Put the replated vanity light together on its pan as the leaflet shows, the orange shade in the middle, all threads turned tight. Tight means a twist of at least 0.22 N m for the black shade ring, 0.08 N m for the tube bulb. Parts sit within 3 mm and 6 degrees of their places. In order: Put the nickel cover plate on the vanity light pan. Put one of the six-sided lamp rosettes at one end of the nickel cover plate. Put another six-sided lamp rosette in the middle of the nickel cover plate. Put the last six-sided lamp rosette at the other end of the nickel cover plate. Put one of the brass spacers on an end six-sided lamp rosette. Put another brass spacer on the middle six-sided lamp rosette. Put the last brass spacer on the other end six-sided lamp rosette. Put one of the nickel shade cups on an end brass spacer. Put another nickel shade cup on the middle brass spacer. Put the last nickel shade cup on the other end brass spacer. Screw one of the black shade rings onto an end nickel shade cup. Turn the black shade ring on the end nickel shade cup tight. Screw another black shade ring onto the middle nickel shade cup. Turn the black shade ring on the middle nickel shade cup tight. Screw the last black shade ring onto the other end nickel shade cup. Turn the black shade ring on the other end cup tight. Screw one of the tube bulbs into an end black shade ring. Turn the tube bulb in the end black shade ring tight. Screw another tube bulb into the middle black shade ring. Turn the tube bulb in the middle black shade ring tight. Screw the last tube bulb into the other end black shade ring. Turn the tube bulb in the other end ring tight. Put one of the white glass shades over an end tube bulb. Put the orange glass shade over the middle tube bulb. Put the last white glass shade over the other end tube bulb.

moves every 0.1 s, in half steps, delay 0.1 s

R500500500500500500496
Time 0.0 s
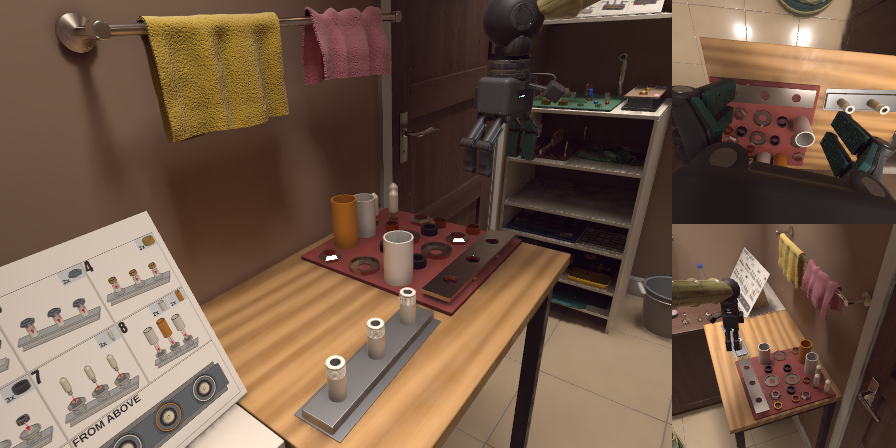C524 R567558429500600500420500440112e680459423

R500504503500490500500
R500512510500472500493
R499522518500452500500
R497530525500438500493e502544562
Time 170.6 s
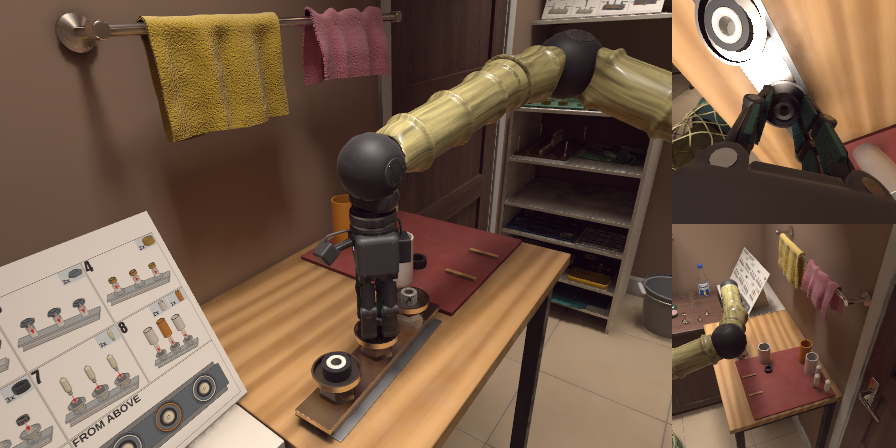C524 R509598383500600500493500600036e603522455

hold
R499500498500530500500
R499500498500562500500e502482493
R499500498501584502500
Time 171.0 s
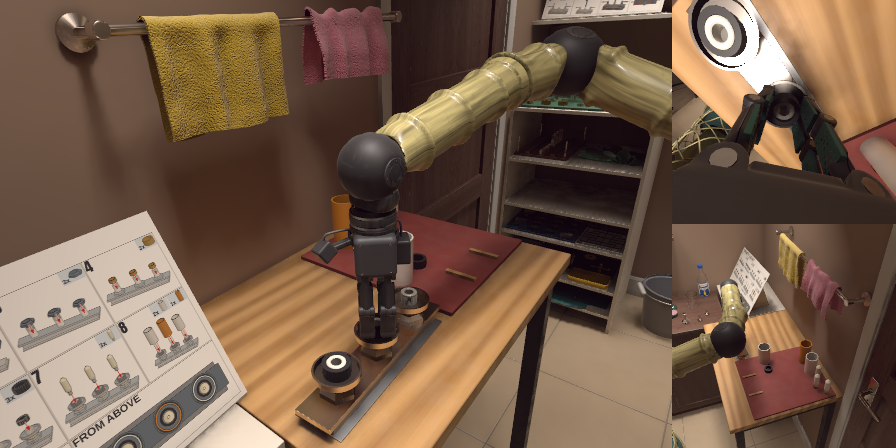C524 R509598383500600500509500600036e603520455

R499500498501600502500e504468486
R499500498500606500500
R500500500500606500500e502464480
R500500500502604501500
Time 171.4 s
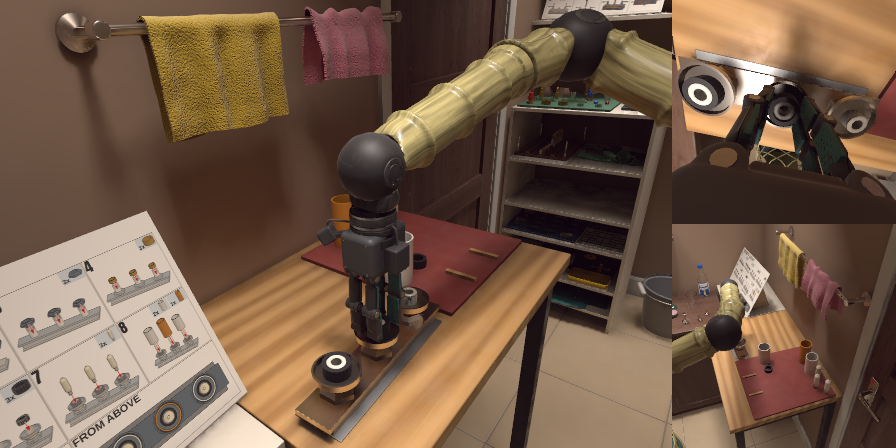C524 R509598383500600499575500566036e604514452

R500500500502604499500e503460476
R500500500502606499500
R500500500502608499500e502458470
R500500500502608499500
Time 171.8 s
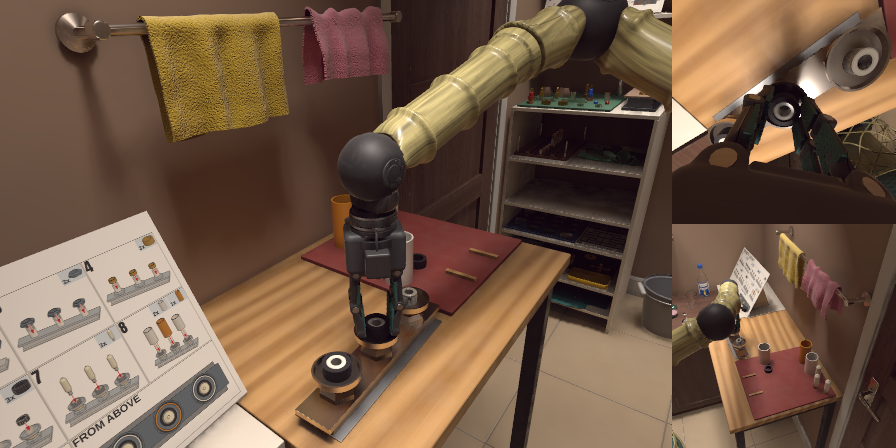C524 R509598383500600499600500492036e605505447

R500500500502608499500e502454464
R500498500502608499500
R500498500502610499500e501452454
R500498500502610499500
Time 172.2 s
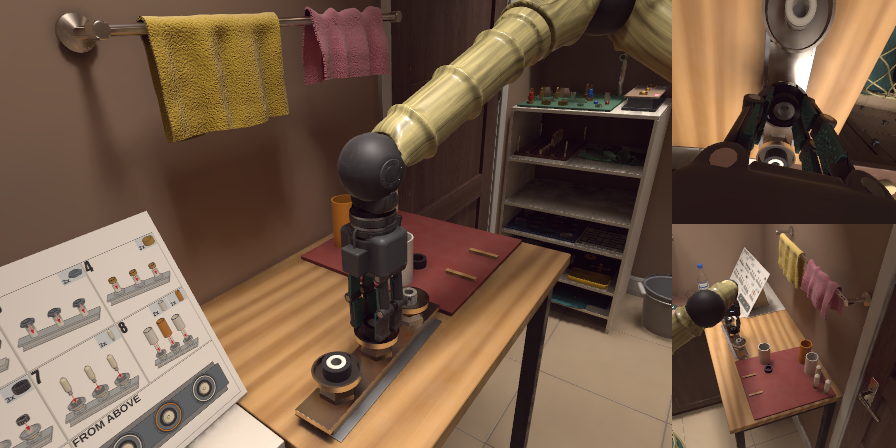C524 R509599383500600499561499421036e605495439

R500498500502614499500e502448443
R500498500502616499500
R500498500502616499500e498448432
R500498500502616499500
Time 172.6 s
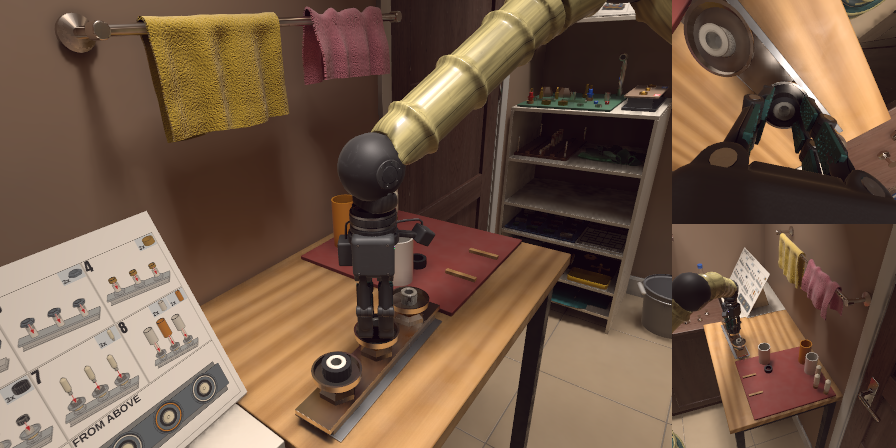C524 R509599383500600499478499402036e606484427

R500496500502616499500e497452421
R500496500502616499500
R500496500502616499500
R500496500502614499500e494464410
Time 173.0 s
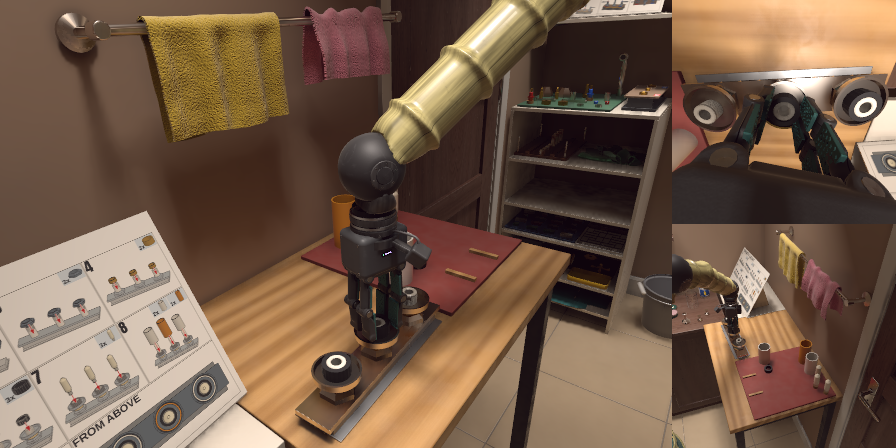C524 R509599383500600499410499456036e605474411

R500496500502596499500
R500496500502572499500
R500496500502542499500
hold
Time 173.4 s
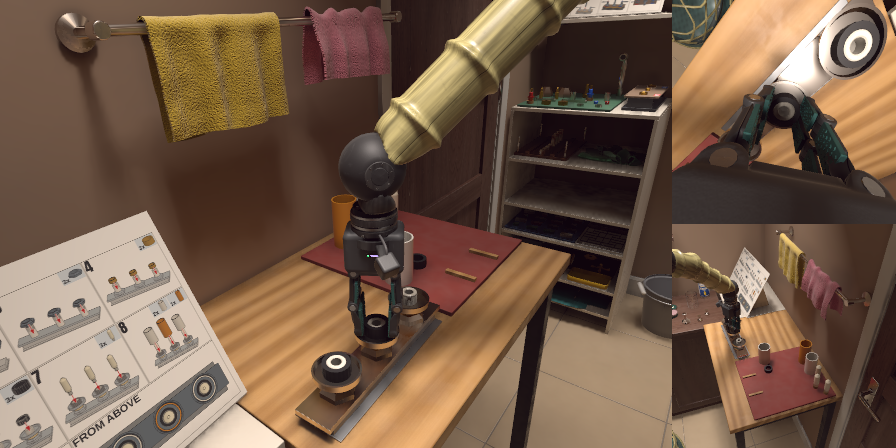C524 R509599383500600499402500520036e604468394

hold
R500496500499470498512e502508529
R502496499501436498500
R502498501500410500500e505524574
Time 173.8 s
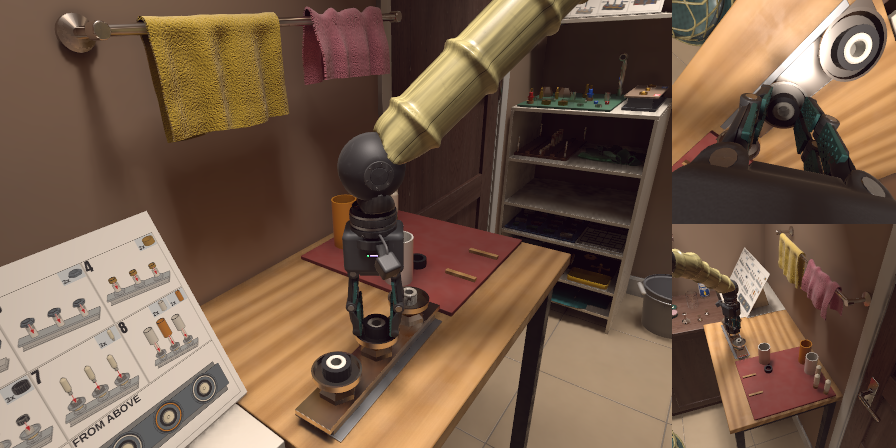C524 R509599383500600500400500507047e604468394

R500500500500394500500
R500502500500384500500e504540591
R499502498500382500500
R500502500499384498500e502548583
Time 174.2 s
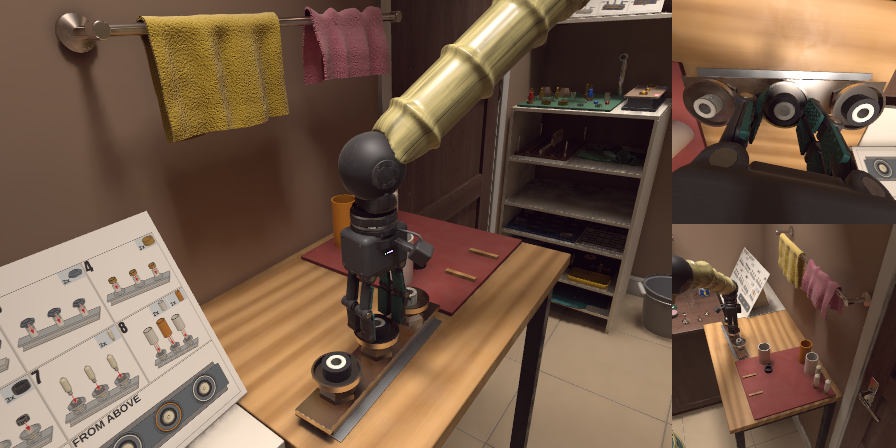C524 R509598383500600500427500431048e605474412

R499500498499384498500
R500502500498386501500e500552571
R499502498498384501500e501554566
R500500500500386500500e499554559
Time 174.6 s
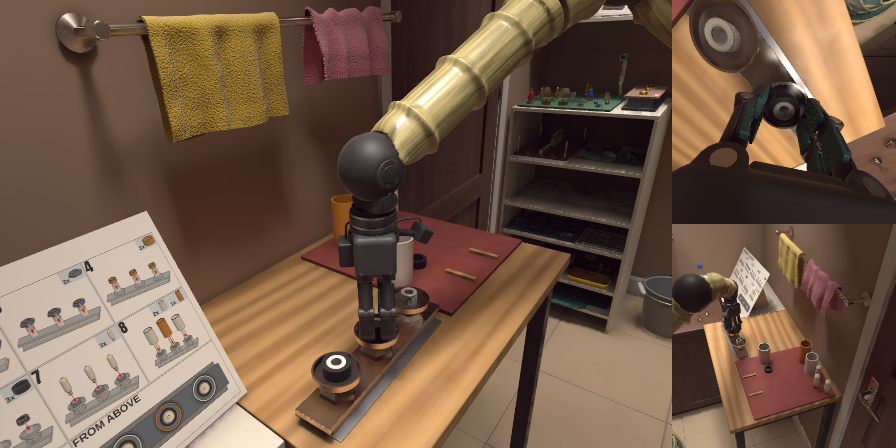C524 R509598383500600500508500400048e606485428

R500500500500390500500
R499502498500390500500e497550547
R501502498500388500500
R500502500500392500500e497548539
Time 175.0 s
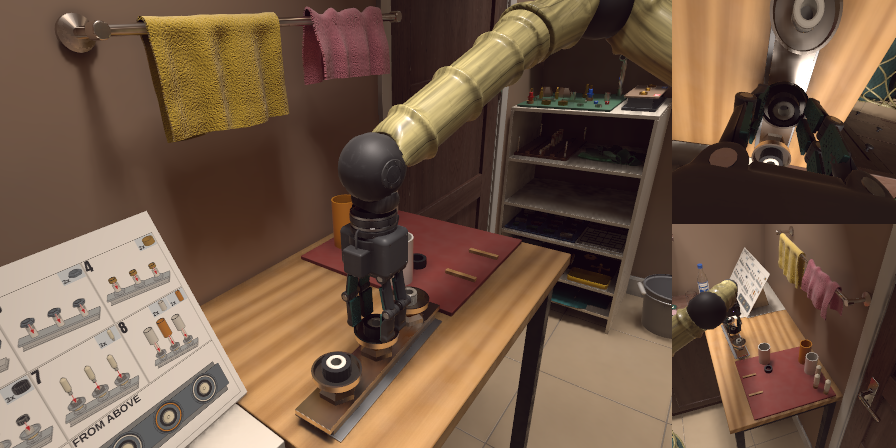C524 R509598383500600500580500441048e605496440

R499500498500394500500
R500500500499394498500e497546530
R499500498499394498500
R499502498500396500500e497542526
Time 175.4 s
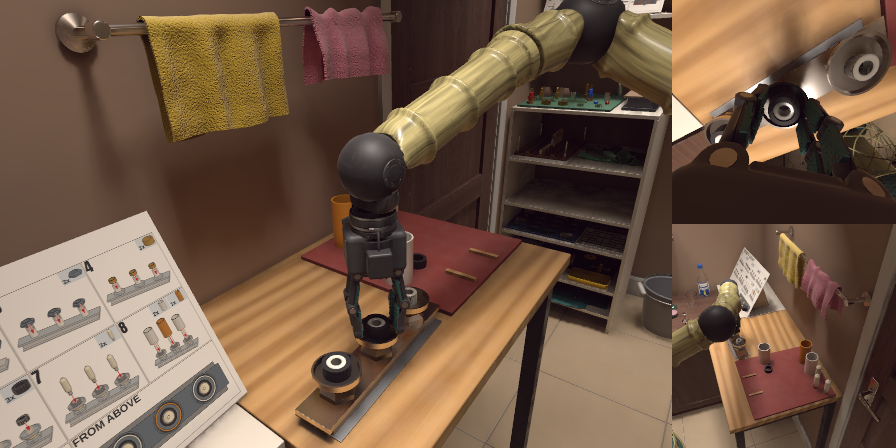C524 R509598383500600500598500519048e605506448

R500500500500396500500
R502502499500394500500e496540522
R499500498500396500500
R499500498499400498500e496536516
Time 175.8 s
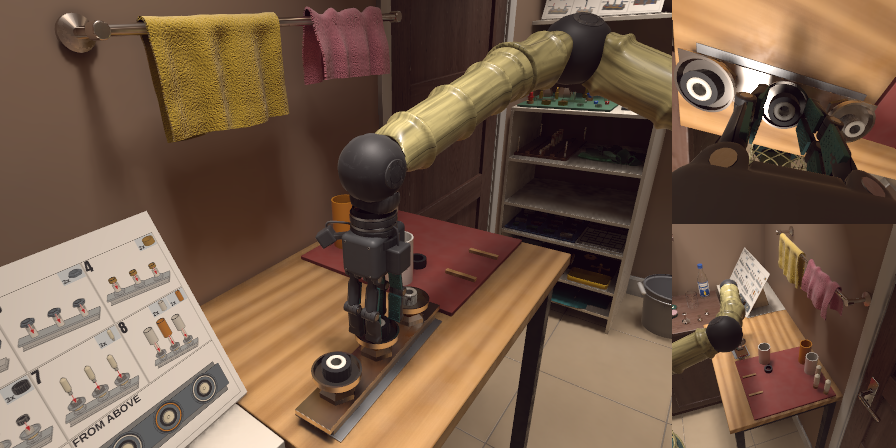C524 R509599382500600500554500584048e604515453

R500500500499412498500
R500502500498428501478e500526513
R499500498500456500500
hold
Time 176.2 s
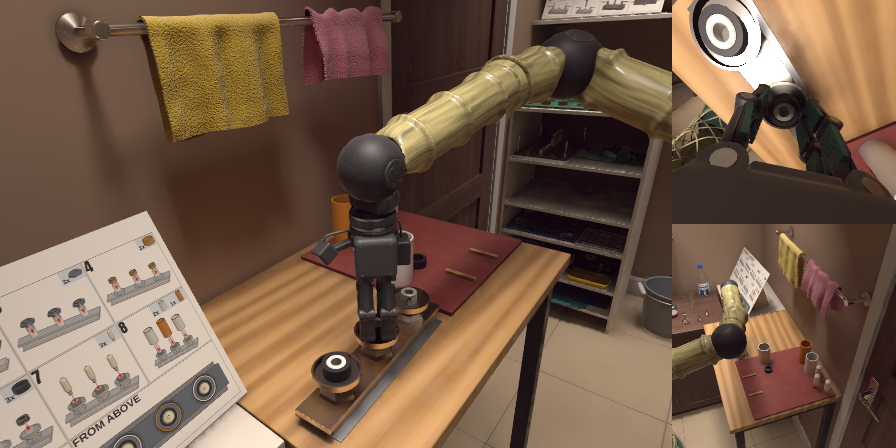C524 R509599383500600500496500600040e603522456

R499500498500498500500
hold
hold
R499500498500530500500
R499500498500562500500e502482493
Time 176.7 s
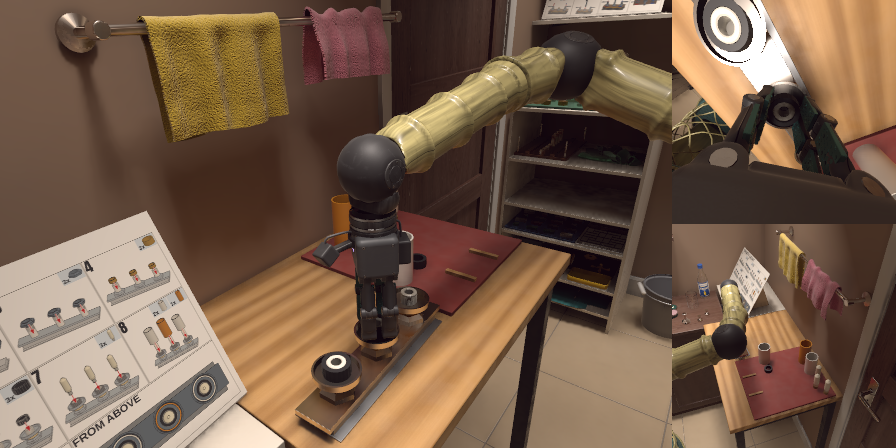C524 R509599383500600500493500600037e603522456

R499500498501584502500
R499500498501596502500e505470488
R499498498500602500500
R499498498500604500500e503466482
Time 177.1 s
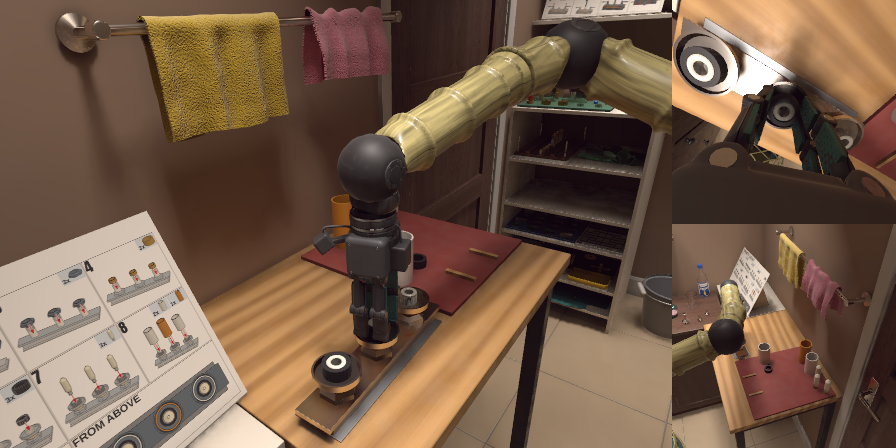C524 R509599383500600500550500587037e604517453

R499498498502606499500
R500498500500606500500e504460478
R500498500502606499500e503460476
R500498500502606499500
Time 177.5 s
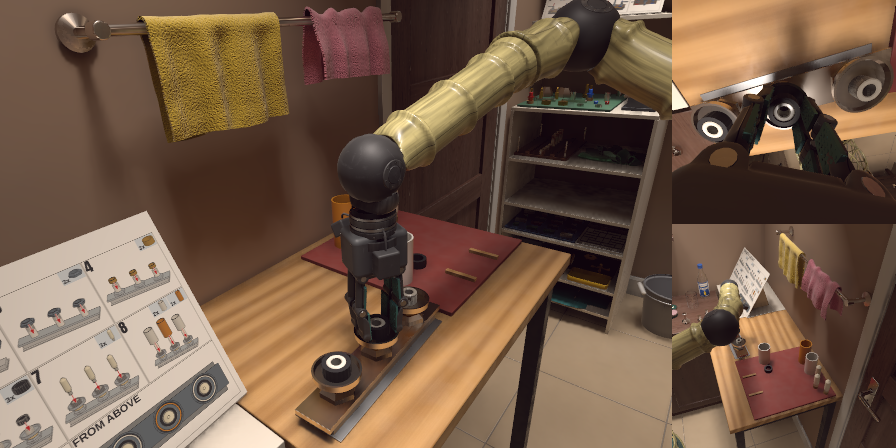C524 R509599383500600499597500524037e605508449

R500498500502606499500e503456468
R499498498502608499500
R500498500502610499500e503452461
R500498500502610499500
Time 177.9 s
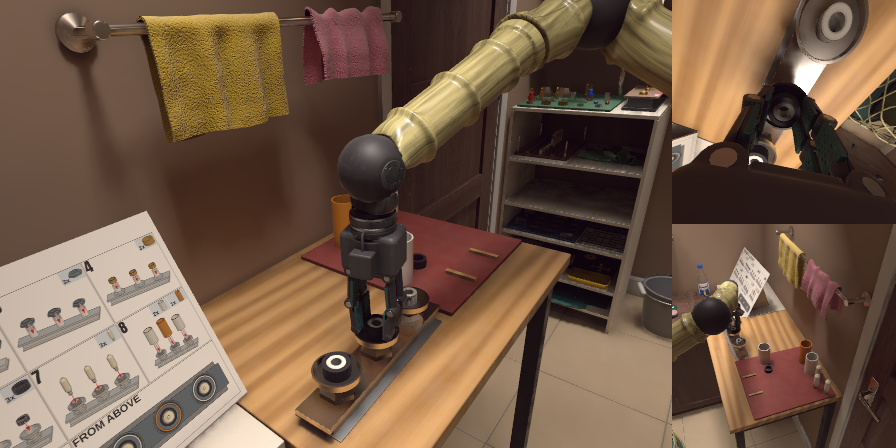C524 R509599383500600499584499445037e605499442

R500496500502612499500e503450453
R502496499502614499500
R502496499502614499500e501446439
R502496499502616499500
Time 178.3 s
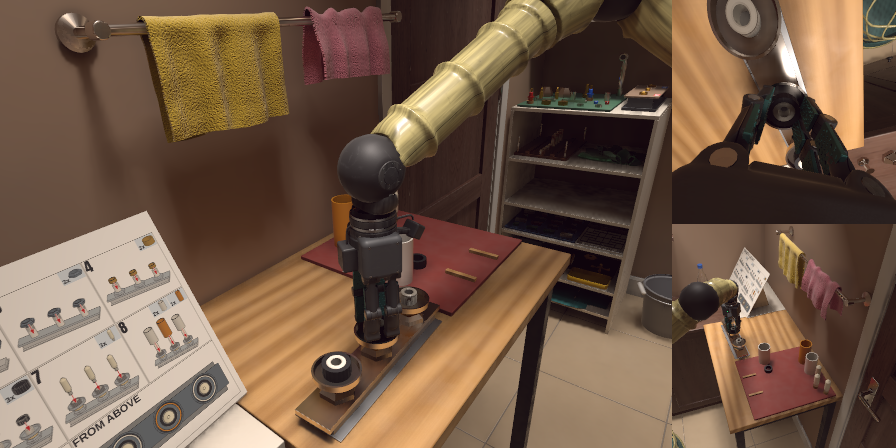C524 R509599383500600499513499401037e606488432

R502496499502616499500e499448427
R502496499502616499500
R502496499502616499500e496454418
R502494499501618498500
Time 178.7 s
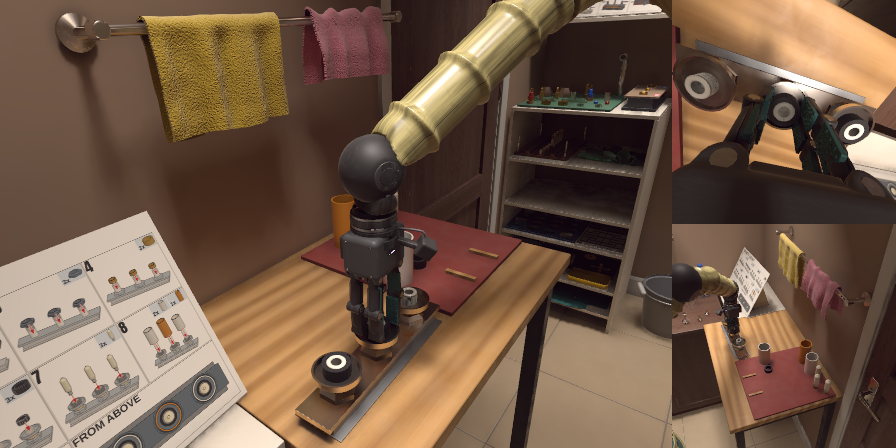C524 R509599383500600499431499427037e605477417

R502494499501614498500e493462408
R502494499503598497500
R502494499504578499500e494478433
R502494499502544499500
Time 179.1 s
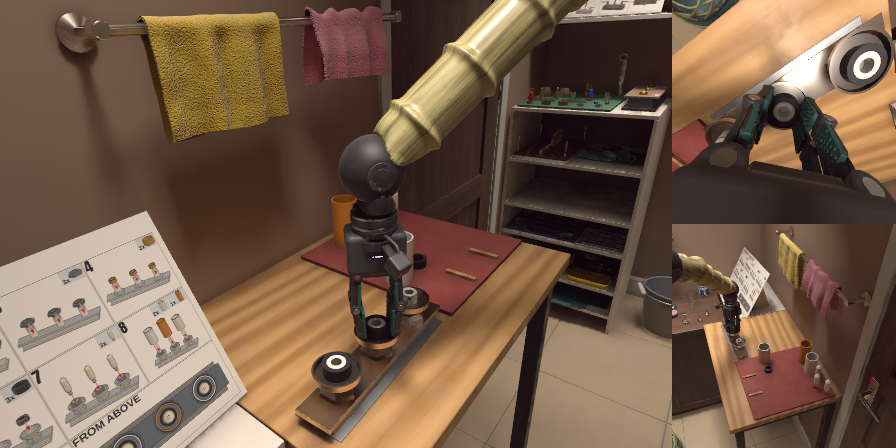C524 R509600383500600499400500503037e604469399

hold
R500494500500502500500
hold
R502494499500498500511
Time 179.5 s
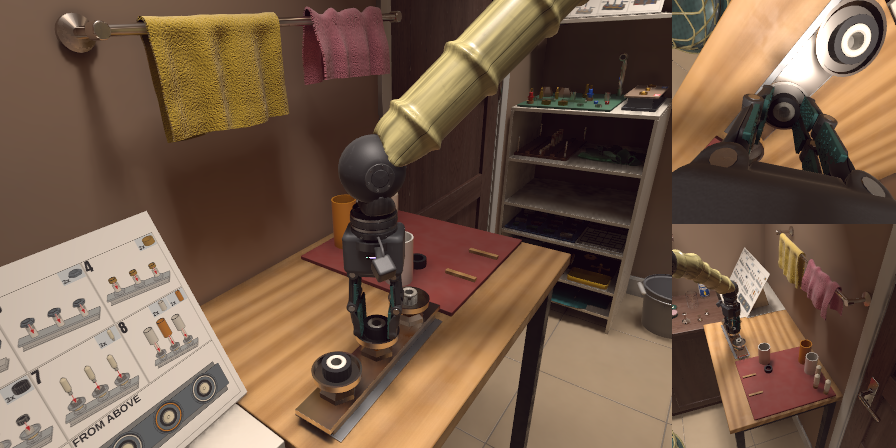C524 R509600383500600500403500522037e604468395

R502494499500480500500
R502498499500456500500
R500502500499426498500
R498502501499398498500e503532579
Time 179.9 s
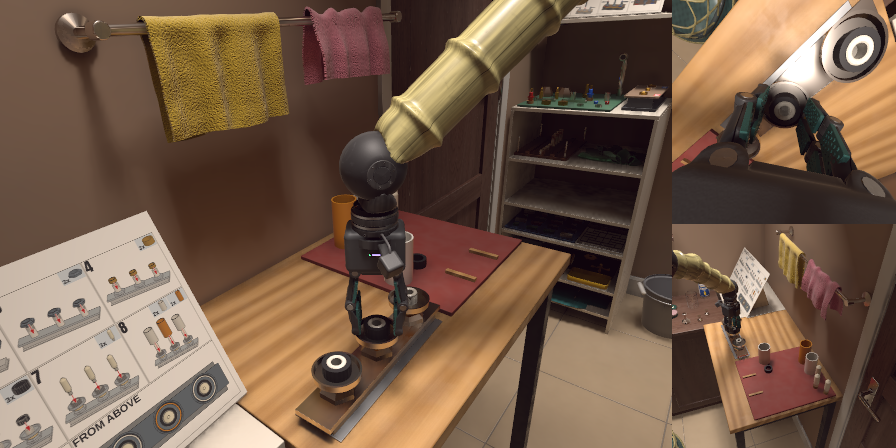C524 R510599383500600500400500506048e605469398

R500502500500386500500e504540591
R501502502500384500500
R500500500500384500500e503546580
R499500498500384500500
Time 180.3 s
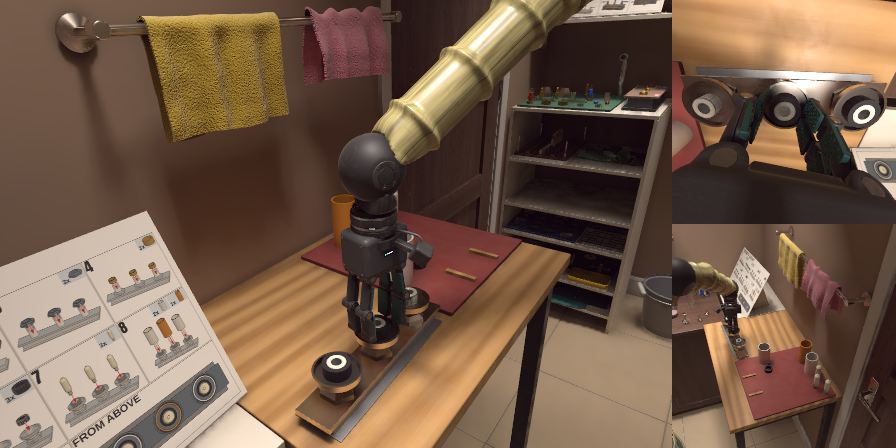C524 R510599383500600500428500431048e605476416

R500502500500384500500e500552571
R499502498499386498500
R499502498499386498500e499554559
R499500498498388501500
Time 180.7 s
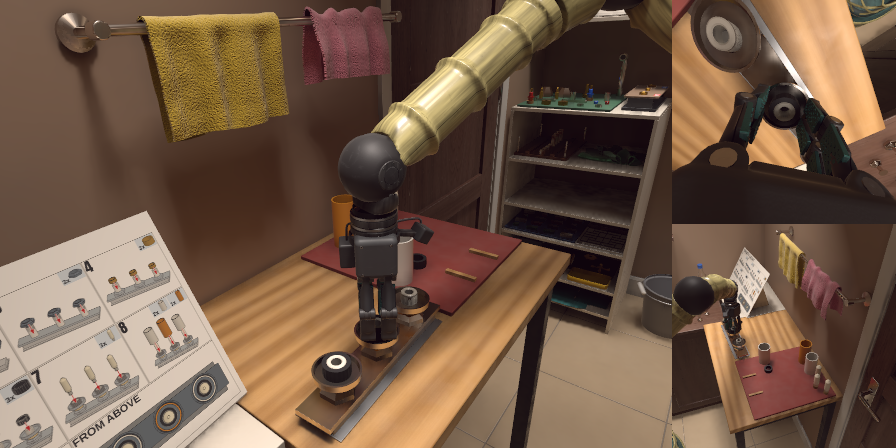C524 R509599383500600500509500400048e605488431

R500500500498390501500e500550548
R500500500500390500500e497550545
R500502500500392500500
R501502498500392500500e495546533
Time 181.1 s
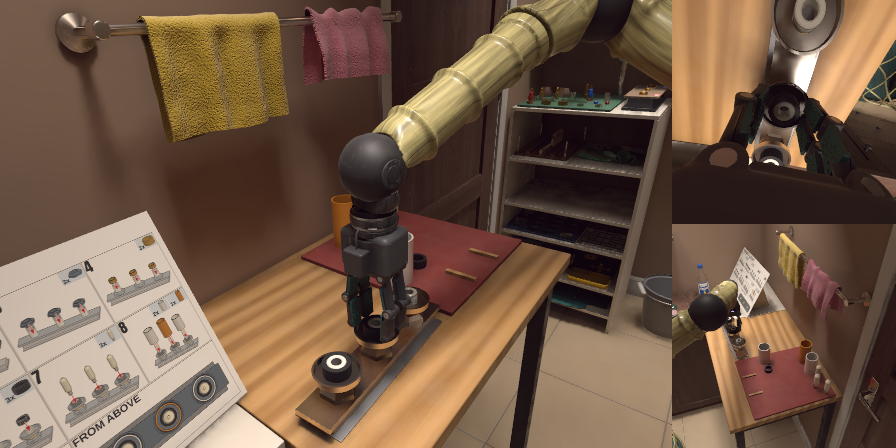C524 R509599383500600500581500441048e605499442

R501500498500394500500
R500502500499394498500e495544526
R500500500499394498500e495546526
R500500500500394500500
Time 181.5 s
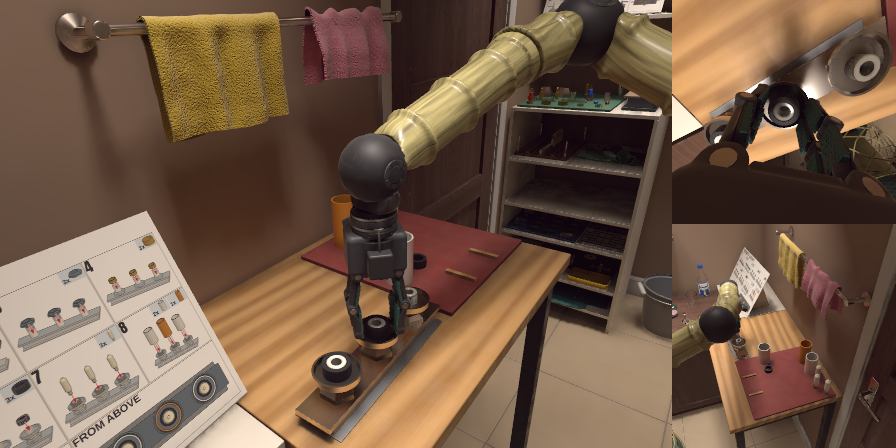C524 R509599383500600500598500519048e605508449

R499500498500394500500e496538520
R499500496500396500500
R500502500500400500500e497536518
R500502500500418500500
